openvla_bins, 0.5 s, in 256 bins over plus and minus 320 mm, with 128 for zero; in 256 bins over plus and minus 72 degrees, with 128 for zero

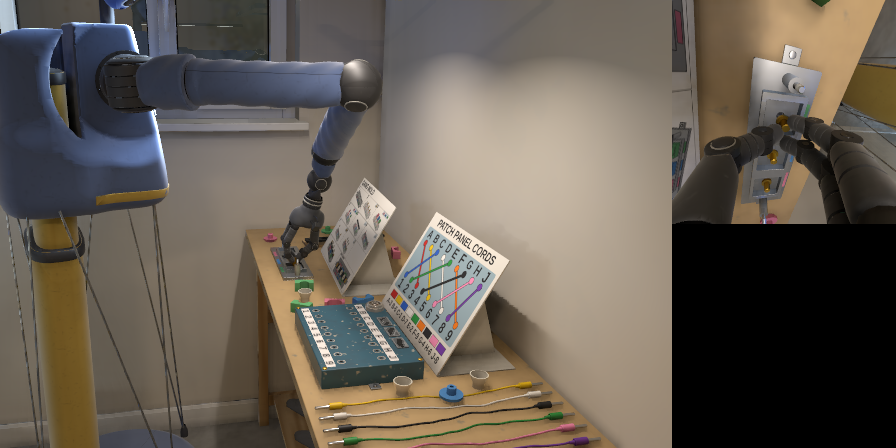R -130 100 2042, -30 89 35, -90 -15 -41, 0, tips 0 -12 177, 15 13 179, -15 5 176. Base. Camera 1566, 2 -96 -27

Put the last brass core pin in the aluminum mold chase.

128 131 129 128 128 128 0 128 128 128 128 128 128 128 128 128 128 128 128
